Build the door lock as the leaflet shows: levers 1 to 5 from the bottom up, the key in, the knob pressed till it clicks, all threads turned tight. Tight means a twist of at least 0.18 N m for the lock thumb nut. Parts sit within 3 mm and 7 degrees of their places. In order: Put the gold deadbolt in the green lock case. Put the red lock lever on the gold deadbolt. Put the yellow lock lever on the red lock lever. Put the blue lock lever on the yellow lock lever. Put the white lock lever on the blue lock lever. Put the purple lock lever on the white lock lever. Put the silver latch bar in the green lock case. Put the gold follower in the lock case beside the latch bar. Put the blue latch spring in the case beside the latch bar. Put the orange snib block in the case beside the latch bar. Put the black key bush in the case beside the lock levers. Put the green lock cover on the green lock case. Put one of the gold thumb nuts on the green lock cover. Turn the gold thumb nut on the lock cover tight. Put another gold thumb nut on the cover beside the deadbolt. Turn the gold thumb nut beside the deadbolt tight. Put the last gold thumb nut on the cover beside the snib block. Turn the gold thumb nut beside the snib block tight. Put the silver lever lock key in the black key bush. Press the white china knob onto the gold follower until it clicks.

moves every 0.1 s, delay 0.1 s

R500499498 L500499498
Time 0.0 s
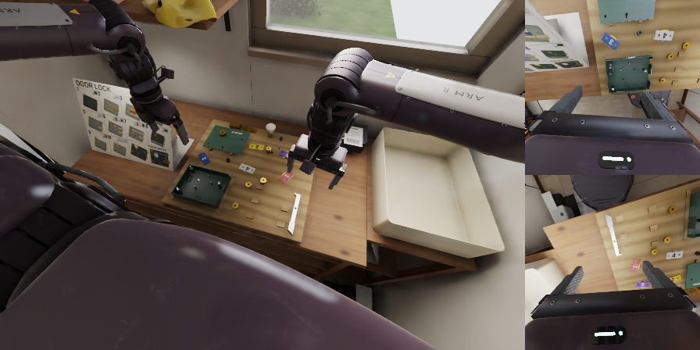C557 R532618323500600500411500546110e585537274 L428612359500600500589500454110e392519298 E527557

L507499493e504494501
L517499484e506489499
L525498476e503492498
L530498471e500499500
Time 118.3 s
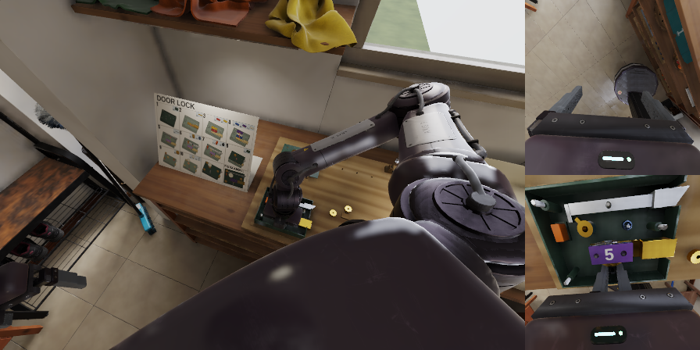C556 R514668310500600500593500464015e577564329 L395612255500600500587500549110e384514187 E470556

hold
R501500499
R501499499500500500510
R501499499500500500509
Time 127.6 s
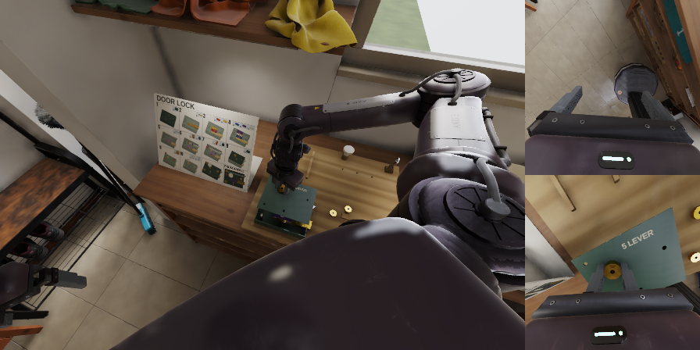C556 R515654333500600501573501432030e583557327 L395612254500600500587500549110e384514186 E470556

R496504485
R499501494
hold
hold
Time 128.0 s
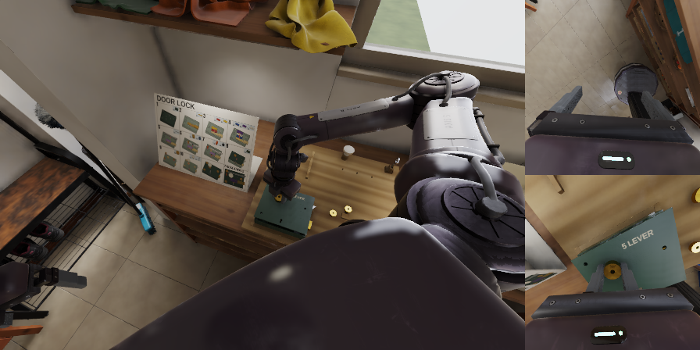C556 R514655330500600500573500432030e582558327 L395612254500600500587500549110e384514186 E470556

hold
R500500499
R500502499499500499500
R501503498
R501503499
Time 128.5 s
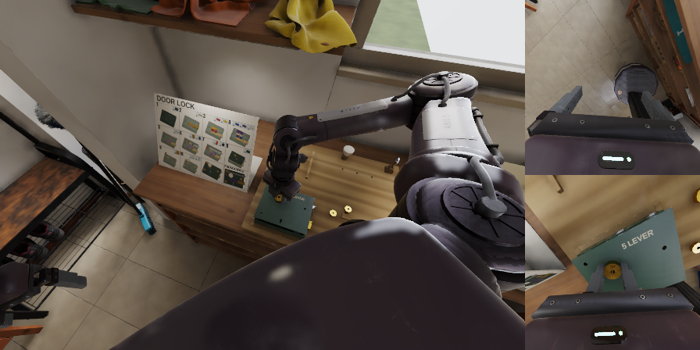C556 R513657330500600500573500432030e581558327 L395612254500600500587500549110e384514186 E470556

R501503499
R501502499
hold
hold
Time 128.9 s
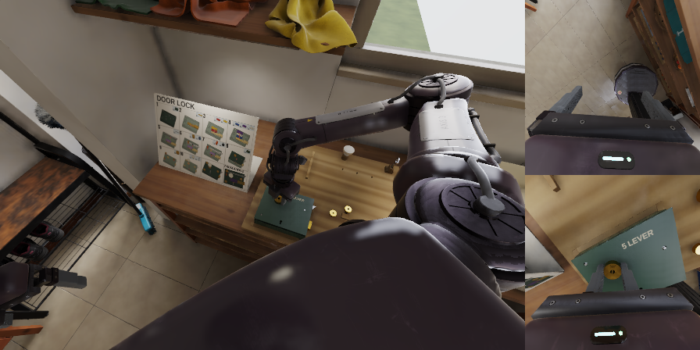C556 R514659330500600500573500432030e581559327 L395612254500600500587500549110e384514186 E470556

hold
R500501499
R500504499
R501504499
R501504499500500500510
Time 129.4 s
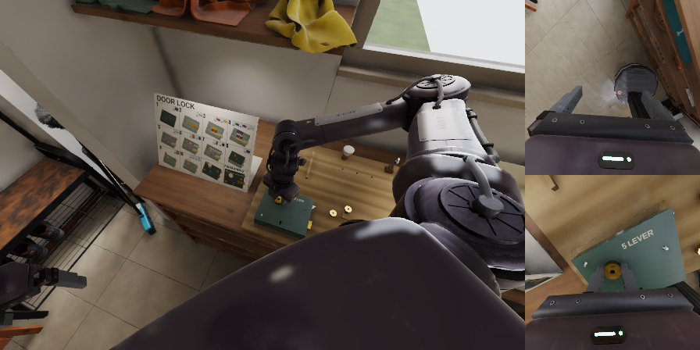C556 R513661330500600500573500432030e580560328 L395612254500600500587500549110e384514186 E470556

R501502499500500500508
hold
hold
hold
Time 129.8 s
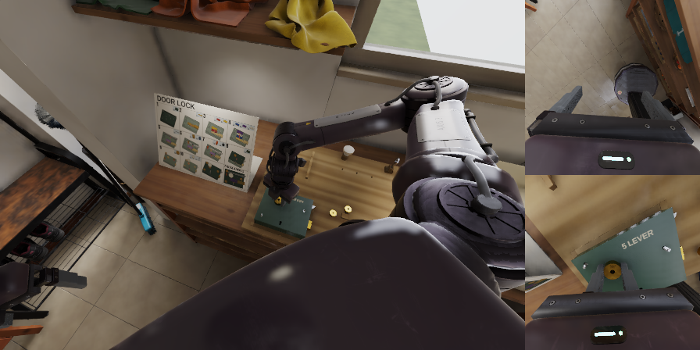C556 R514661330500600500573500432031e580560328 L395612255500600500587500549110e384514187 E470556

hold
R500499499
R500492499
R502484498500498500500
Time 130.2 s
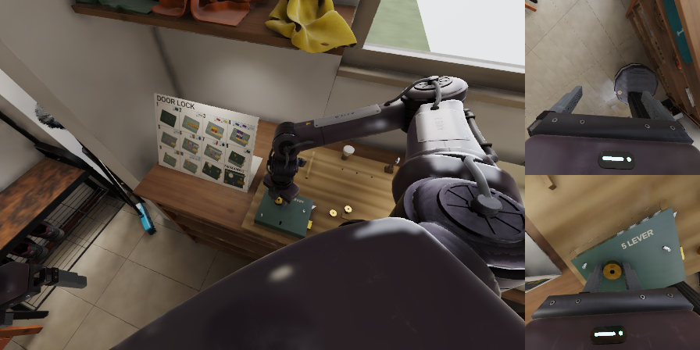C556 R513660330500600500573500432038e580560328 L395612255500600500587500549110e384514186 E470556

R510481492500490500500
R519483485500480500500
R524490480501472500500
R527497478500467500500
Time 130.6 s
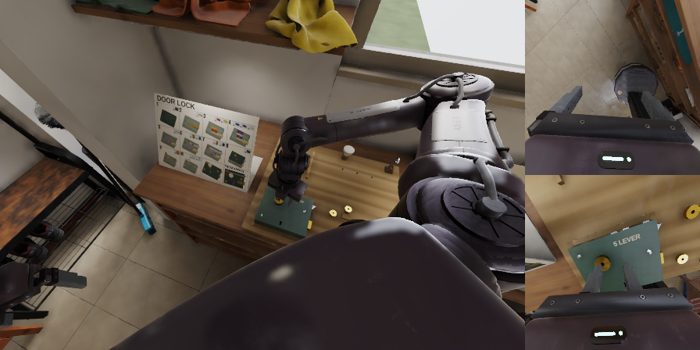C556 R520654324500600500589500454038e588557323 L395612255500600500587500549110e384514186 E470556

R526500478500464500500
R524500480500463500500
R523500481500464500500
R522500481500464500500
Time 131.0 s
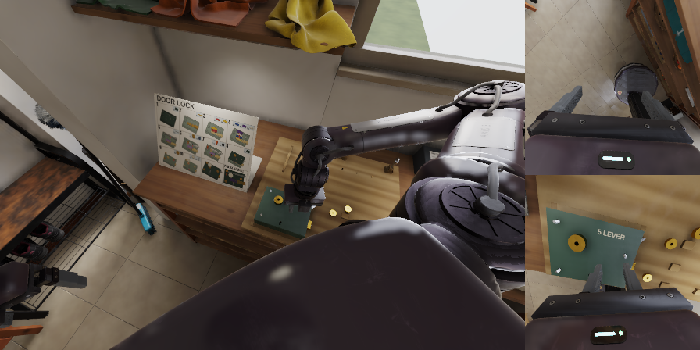C556 R531654315500600500600500508038e599556314 L395612255500600500587500549110e384514187 E470556

R522500482500464500500
R523501481500463500500
R524503481500463500500
R524505480500464500500
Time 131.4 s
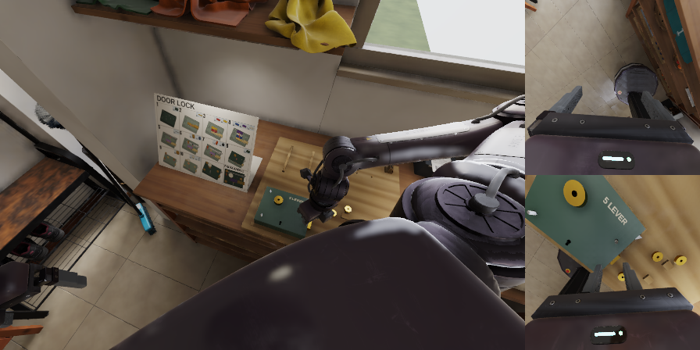C556 R541654307500600500580500560038e608553303 L395612255500600500587500549110e383514187 E470556

R524510480500464500500e516495471
R522515482500466500500e513496474
R515517487500474500500e505497487
R508516493500483500500
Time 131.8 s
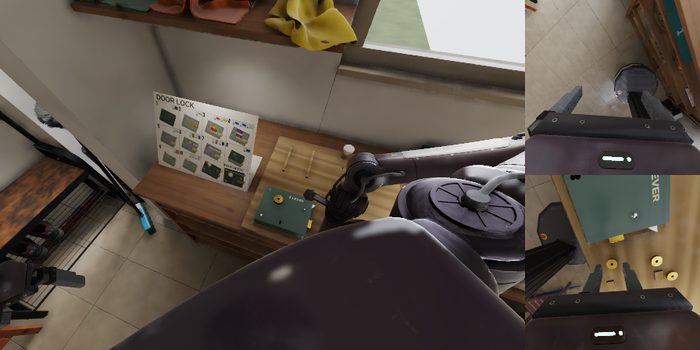C556 R549660300500600500543500590038e613551293 L395611255500600500587500549110e383514187 E470556

R504510497500490500500
R501503499
hold
hold
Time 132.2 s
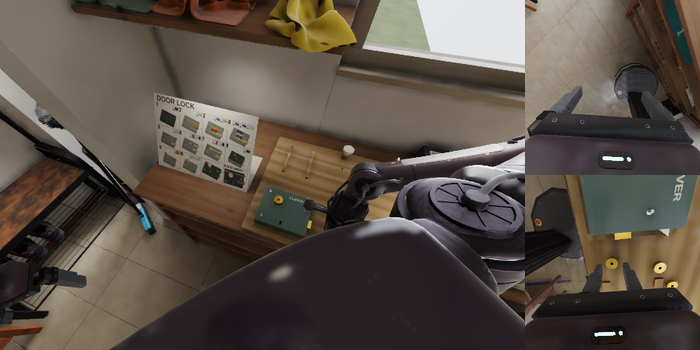C556 R550663299500600500535500594038e613551293 L395612255500600500587500549110e384514187 E470556

hold
hold
R499506499
R498512499
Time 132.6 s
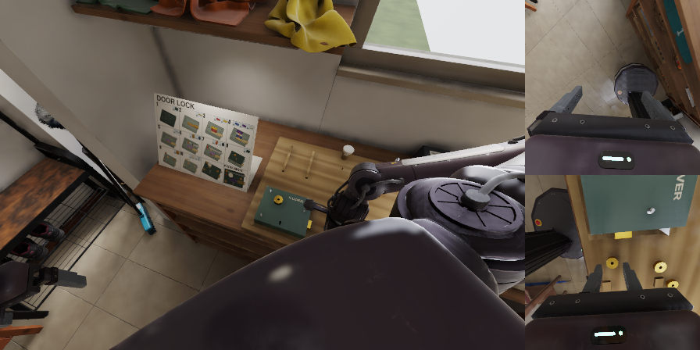C556 R550664299500600500535500594038e612551294 L395612255500600500587500549110e383514187 E470556

R500513499
R501511499
R500508499
R500505499500500500475
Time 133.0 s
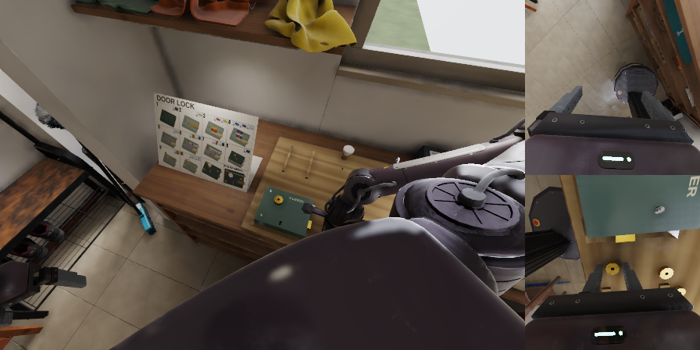C556 R550669299500600500535500594038e610553298 L395612255500600500587500549110e383514187 E470556

hold
hold
hold
hold
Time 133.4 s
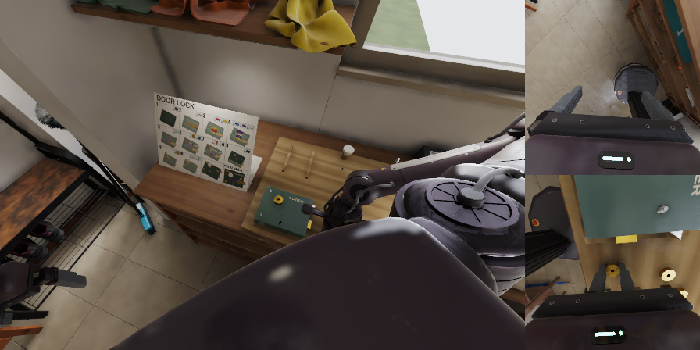C556 R550670299500600500535500594022e610553298 L395612255500600500587500549110e383514187 E470556

hold
R500498500500499500500
R498489500500494500500
R495479501500487500500
R486472503500477500500
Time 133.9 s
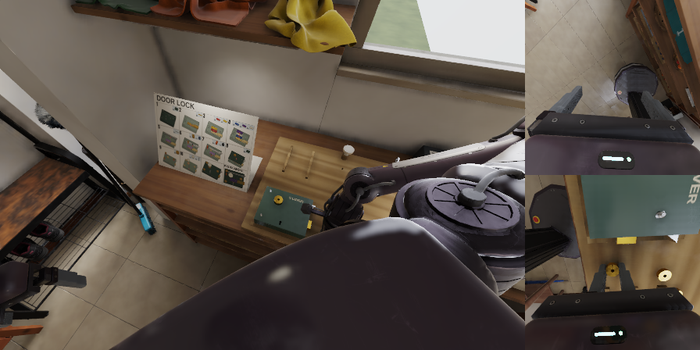C556 R549665299500600500525500597022e611552297 L395612255500600500587500549110e383514187 E470556

R476470507500468500500
R469476510500463499500
R466485510500463499500
R465492510500463500500
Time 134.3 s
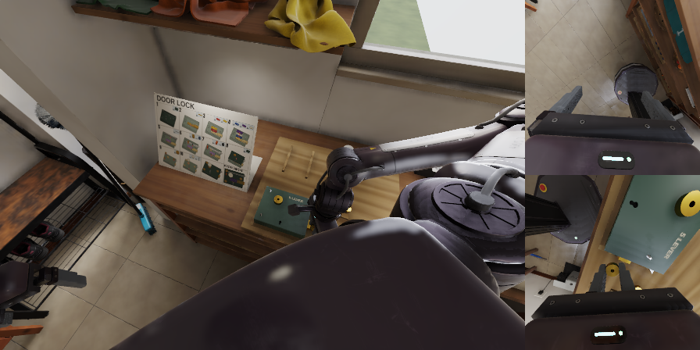C556 R536655304500600500473500596022e603555309 L395612255500600500587500549110e383514187 E470556

R466495510500464500500
R466497509500464500500e463506534
R466498510500463501500e462502529
R465499511500463501500
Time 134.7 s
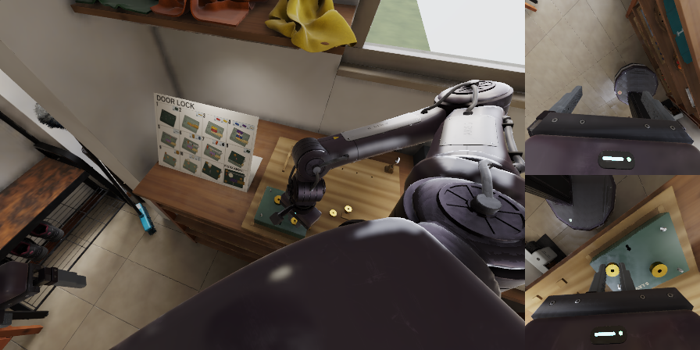C556 R521653309500600500425500566022e588558324 L395611255500600500587500549110e384514186 E470556

R463500511500464500500
R460500511500464500500
R459500512500466501500e454493518
R469503509500475501500e463492512
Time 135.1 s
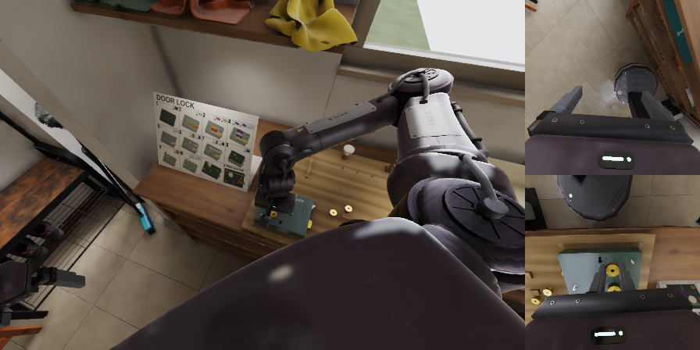C556 R503654314500600499401500517022e569557333 L395612255500600500587500549110e384514186 E470556

R480506506501484500500e476497508
R492504502
R499500501500498501500
hold
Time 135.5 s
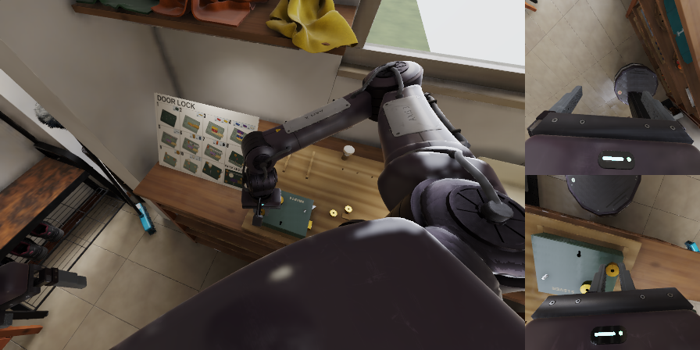C556 R498656316500600500400500502022e563557335 L395612254500600500587500549110e384514186 E470556

hold
R501500499
hold
hold
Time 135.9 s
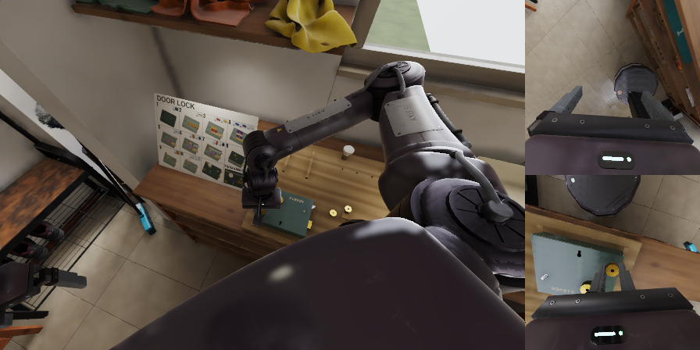C556 R498656316500600500400500502022e563557335 L395612255500600500587500549110e384514186 E470556

R501500499
hold
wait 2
R501502499
R501504500
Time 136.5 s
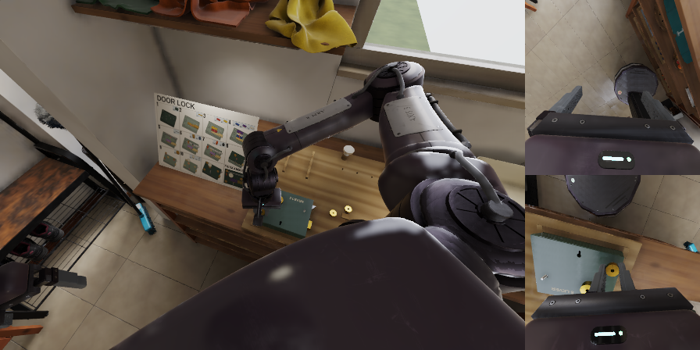C556 R498656316500600500400500502022e563557335 L395612255500600500587500549110e384514186 E470556

R501504500
R501504499
R501504499
R501503500
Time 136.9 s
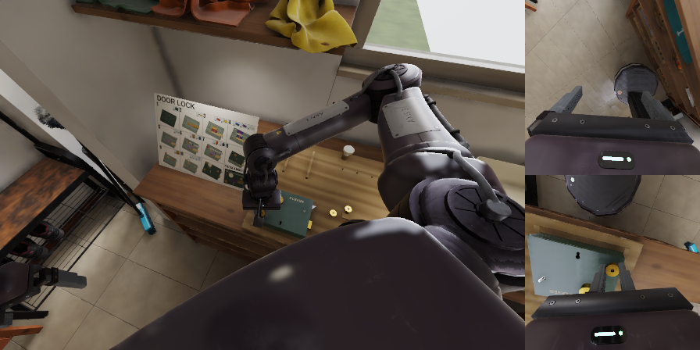C556 R498658316500600500400500502022e563558335 L395612255500600500587500549110e384514186 E470556

hold
R501500499
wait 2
R501501499
R501503499
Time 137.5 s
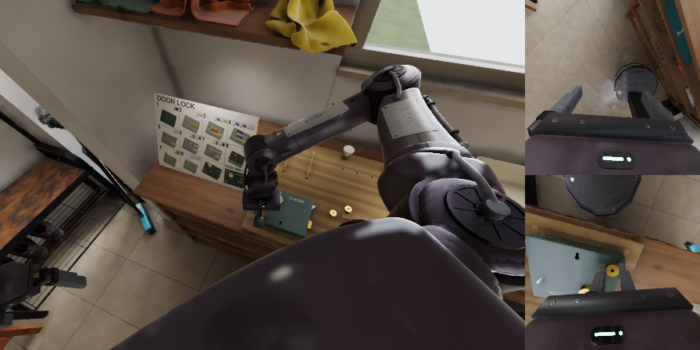C556 R498659316500600500400500502022e562559335 L395612255500600500587500549110e384514186 E470556

R501504499
R501503499500503499500
R501502499500517500500
R501502499500534500500
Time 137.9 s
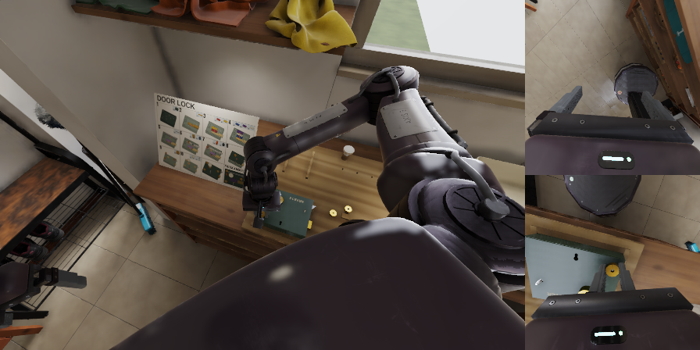C556 R498660316500600500400500507022e562560335 L395612255500600500587500549110e384514187 E470556

R501502499500547500500
R501502499500554500500
R501502499500557500500
R501502499500559500500e501506499
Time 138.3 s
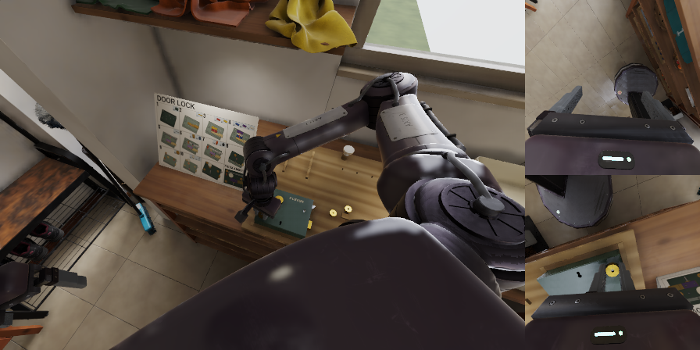C556 R498660316500600500430500571022e563563334 L395612255500600500587500549110e384514187 E470556

R501502499500559500500
R501502499500558500500
R501502499500558501500
R501502499500559501500
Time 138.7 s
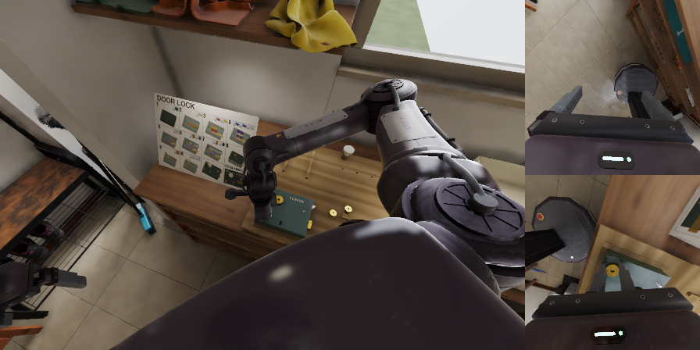C556 R498660316500600500511500599022e565566333 L395612255500600500587500549110e384514187 E470556

R501502499500559500500e501505499
R501502499500558500500e497496502
R501502499500558500500
R501502499500558500500
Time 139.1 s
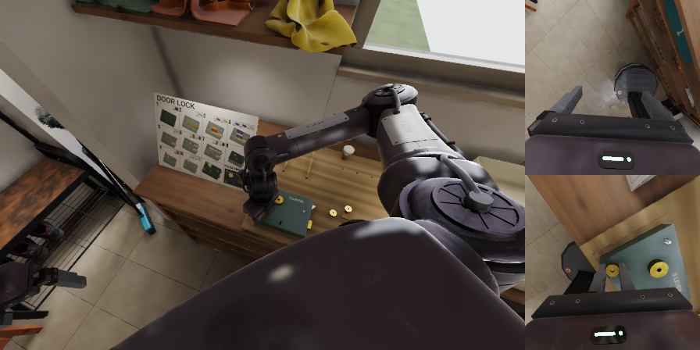C556 R498660317500600500584500555022e565566333 L395612255500600500587500549110e384514187 E470556

R501502499500558500500e499499501
R501502499500558500500
R501502499500559500500e499504499
R501502499500559500500e500502500
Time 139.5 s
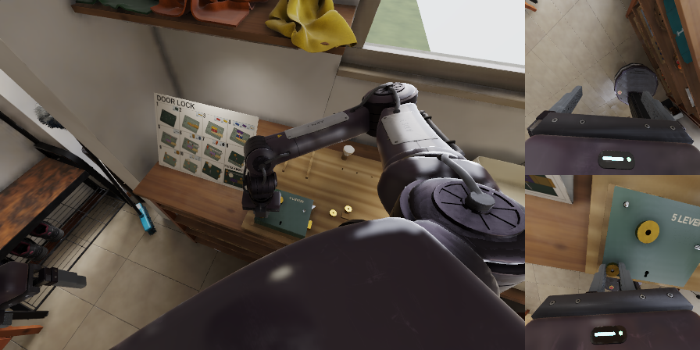C556 R498660317500600500596500470022e565567333 L395612255500600500587500549110e384514187 E470556

R501502499500558500500e496498501
R501502499500558500500
R501502499500558500500e501504499
R501502499500559500500e499499501
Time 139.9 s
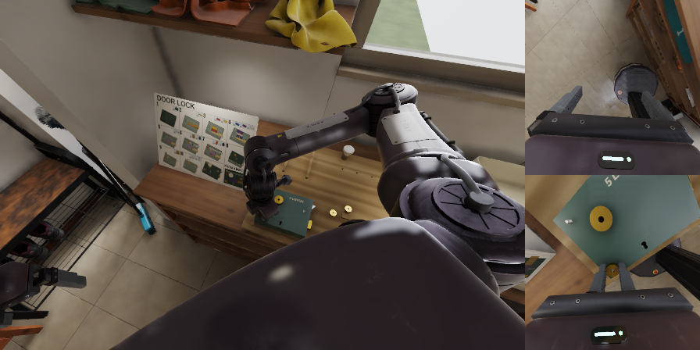C556 R498660317500600500538500407022e565567333 L395612255500600500587500549110e384514187 E470556

R501502499500559500500e498499501
R501502499500558500500
R501502499500558500500e502505499
R501502499500557500500
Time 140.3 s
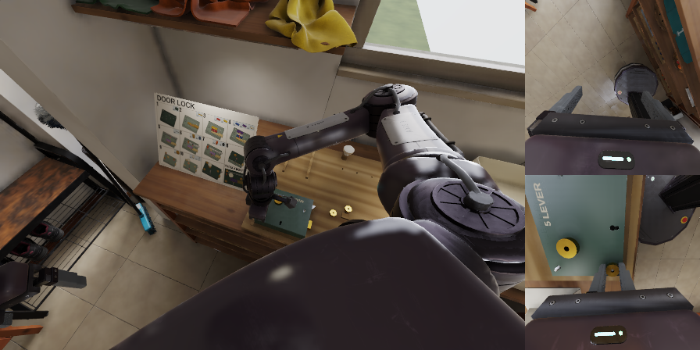C556 R498660316500600500453500412022e565568333 L395612255500600500587500549110e384514187 E470556

R501502499500551500500
R501502499500542500510
R501502499500525500509
hold
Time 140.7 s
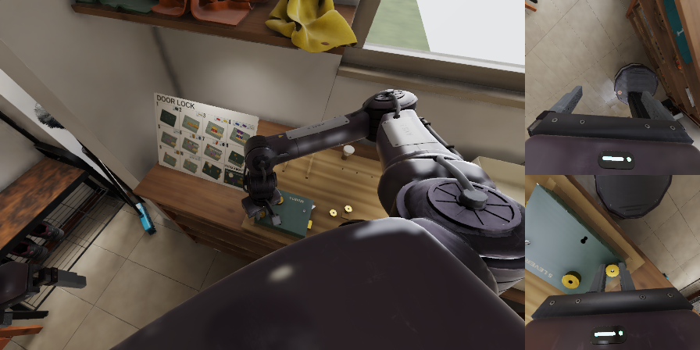C556 R498660316500600500408500462022e566570332 L395612255500600500587500549110e384514187 E470556

hold
R500499500500498500500
R501498499500483500500
R501498499500466501500e498493502
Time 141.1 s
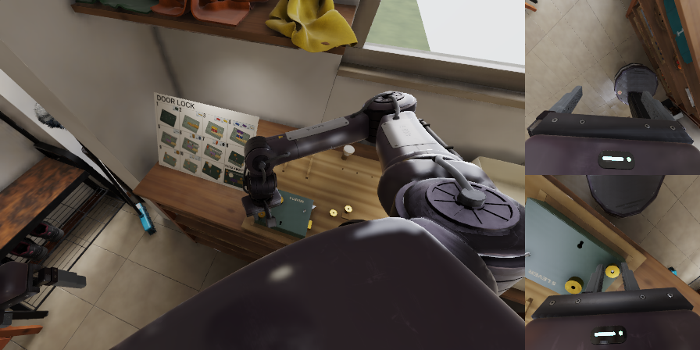C556 R498661316501600500408500460031e566570332 L395612255500600500587500549110e384514186 E470556

R501499500500454501500e495484505
R501499500500446500500
R500499500501443500500e493489504
R501500499500442500500
